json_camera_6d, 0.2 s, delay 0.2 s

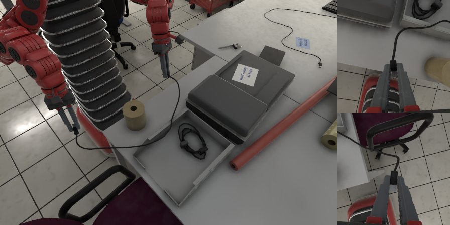R -342 51 713, 10 80 59, -91 31 -26, 14. L -10 -166 840, 11 77 62, -45 60 -67, 12. Camera 730, 2 -60 -80
{"right": {"position": [-0.342, 0.051, 0.713], "rotation": [0.392, 0.513, -0.763, -0.914, 0.309, -0.262], "gripper": 0.014}, "left": {"position": [-0.010, -0.166, 0.840], "rotation": [0.888, 0.205, -0.412, -0.447, 0.598, -0.665], "gripper": 0.012}}

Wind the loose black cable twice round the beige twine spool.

{"right": {"position": [-0.367, 0.055, 0.727], "rotation": [0.387, 0.489, -0.781, -0.914, 0.312, -0.258], "gripper": 0.000}, "left": {"position": [-0.031, -0.197, 0.907], "rotation": [0.897, 0.286, -0.337, -0.440, 0.654, -0.616], "gripper": 0.000}}
